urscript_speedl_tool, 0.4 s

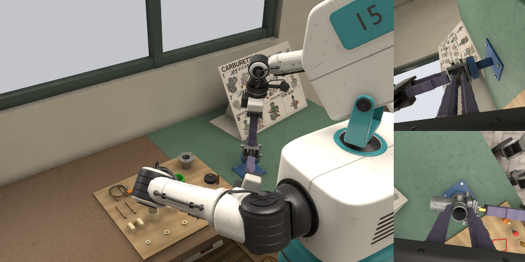R 189 772 1125, 0 100 0, -16 0 -99, 34. L 178 814 1049, 16 -1 99, -20 98 4, 7. Base. Camera 914, 0 55 83, 100 -1 0

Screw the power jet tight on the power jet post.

speedl(in_tool([0.000, 0.000, 0.000, 0.00, 0.00, 0.00]), a=5) # right
rq_move(255) # right
speedl(in_tool([0.000, -0.002, 0.000, -0.02, 0.00, 0.28]), a=5) # left
rq_move(211) # left
set_base([0.000, 0.000, 0.000])
